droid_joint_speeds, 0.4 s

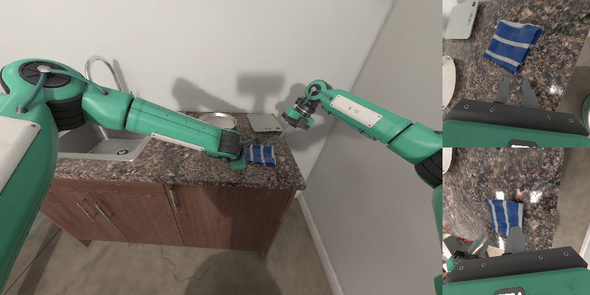R joints 89 49 -79 77 -72 88 -149, 687 -309 1007, 1 41 -91, -4 -91 -41, 0. L joints 113 6 -119 100 -114 41 20, 613 -129 953, 51 -38 -77, -85 -7 -53, 27. Torso joints 576. Camera 143 -8 1381, 79 -6 -61, -7 -100 0

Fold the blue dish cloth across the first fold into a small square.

[0.00, 0.00, 0.00, 0.00, 0.00, 0.00, 0.00, 1.00, -0.06, 0.20, 0.14, 0.02, 0.35, -0.03, 0.22, 0.75, -0.002]
